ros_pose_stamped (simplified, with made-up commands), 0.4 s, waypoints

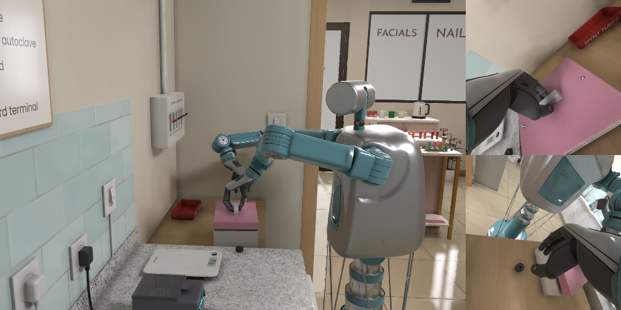R 499 -192 997, 0 1 -100, -79 61 1, 34, tips 15 22 124, 21 71 125, 4 71 125. L 501 2 989, 0 0 -100, -99 -10 0, 12, tips 16 -33 124, 21 -59 125, 4 -60 125. Base. Camera 369 1535 1508, 9 -98 -20, -100 -10 1
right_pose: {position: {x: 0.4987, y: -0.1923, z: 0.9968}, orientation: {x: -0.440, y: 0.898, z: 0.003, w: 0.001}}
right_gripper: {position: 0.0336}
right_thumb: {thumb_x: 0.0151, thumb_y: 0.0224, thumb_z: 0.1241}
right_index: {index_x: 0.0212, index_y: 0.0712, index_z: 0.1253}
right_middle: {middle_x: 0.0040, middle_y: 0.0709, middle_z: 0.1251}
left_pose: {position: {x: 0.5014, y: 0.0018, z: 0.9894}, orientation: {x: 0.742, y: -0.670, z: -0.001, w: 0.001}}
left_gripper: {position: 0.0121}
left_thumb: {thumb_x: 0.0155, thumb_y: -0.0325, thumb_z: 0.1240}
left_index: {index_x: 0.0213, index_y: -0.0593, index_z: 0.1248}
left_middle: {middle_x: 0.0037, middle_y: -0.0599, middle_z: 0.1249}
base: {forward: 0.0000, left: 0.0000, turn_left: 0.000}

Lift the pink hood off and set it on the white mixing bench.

right_pose: {position: {x: 0.4986, y: -0.1734, z: 0.9993}, orientation: {x: -0.400, y: 0.917, z: 0.003, w: 0.001}}
right_gripper: {position: 0.0335}
right_thumb: {thumb_x: 0.0153, thumb_y: 0.0221, thumb_z: 0.1241}
right_middle: {middle_x: 0.0041, middle_y: 0.0710, middle_z: 0.1251}
left_pose: {position: {x: 0.4963, y: 0.0238, z: 1.0429}, orientation: {x: 0.739, y: -0.673, z: -0.001, w: 0.000}}
left_gripper: {position: 0.0000}
left_thumb: {thumb_x: 0.0163, thumb_y: -0.0410, thumb_z: 0.1217}
left_index: {index_x: 0.0203, index_y: -0.0531, index_z: 0.1233}
left_middle: {middle_x: 0.0038, middle_y: -0.0568, middle_z: 0.1241}
base: {forward: -0.0001, left: -0.0001, turn_left: 0.000}
